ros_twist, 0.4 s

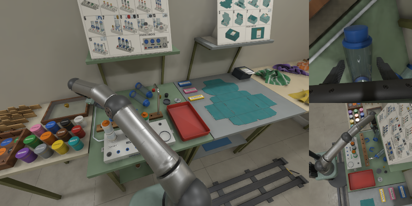R 686 299 38, 22 -40 -89, 78 -47 41, 72. Base. Camera 12 127 603, 70 -20 -69, -28 -96 0

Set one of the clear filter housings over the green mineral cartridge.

twist: {linear: {x: 0.000, y: -0.003, z: -0.005}, angular: {x: 0.00, y: 0.00, z: 0.00}}
gripper: {position: 0.044}
cmd_vel: {linear: {x: 0.000, y: 0.000}, angular: {z: 0.000}}
